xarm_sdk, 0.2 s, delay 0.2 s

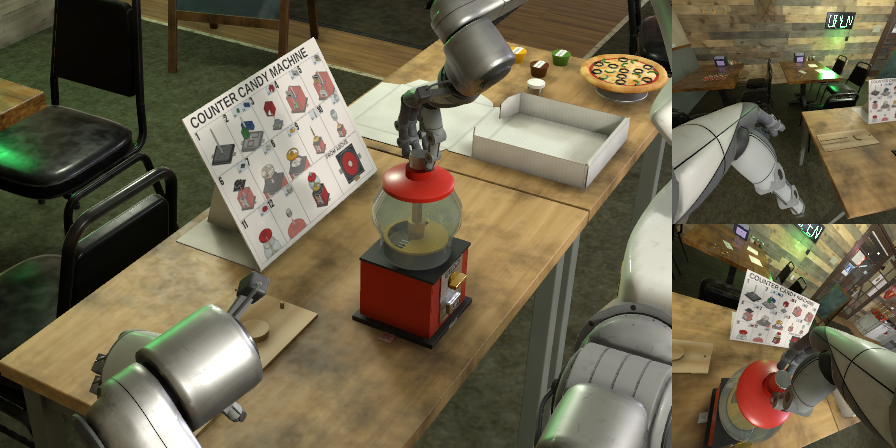R 541 -238 302, 3 1 -100, 85 -53 2, 35, tips 14 25 134, 25 76 136, 6 76 135, -12 77 131. L 443 450 392, 8 -54 -84, -99 -14 0, 104, tips 9 10 133, 25 -112 135, 6 -113 135, -11 -113 131. Base. Camera -109 1046 1092, 45 -71 -54, -85 -53 0
right.set_servo_cartesian([541.0, -238.3, 302.0, 178.9, -1.5, 58.2])
right.set_gripper_position(287)
right.move_thumb(14.4, 25.0, 133.9)
right.move_index(24.9, 76.4, 135.8)
right.move_middle(6.2, 76.0, 135.1)
right.move_ring(-11.6, 76.8, 131.3)
left.set_servo_cartesian([442.8, 449.5, 392.2, -179.9, -33.1, -82.1])
left.set_gripper_position(850)
left.move_thumb(8.8, 9.9, 133.1)
left.move_index(24.9, -112.4, 134.9)
left.move_middle(6.5, -112.6, 135.3)
left.move_ring(-11.4, -113.3, 131.3)
base.move(0.0, 0.0, 0.0)

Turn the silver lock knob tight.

right.set_servo_cartesian([541.0, -240.3, 302.8, 178.2, -2.1, 94.5])
right.move_thumb(14.2, 25.3, 133.9)
right.move_index(25.0, 77.2, 135.4)
right.move_middle(6.2, 75.9, 135.1)
right.move_ring(-11.5, 76.6, 131.2)
left.set_servo_cartesian([442.8, 448.7, 392.4, -179.9, -33.0, -82.1])
left.move_middle(6.5, -112.5, 135.3)
base.move(0.0, 0.1, 0.0)
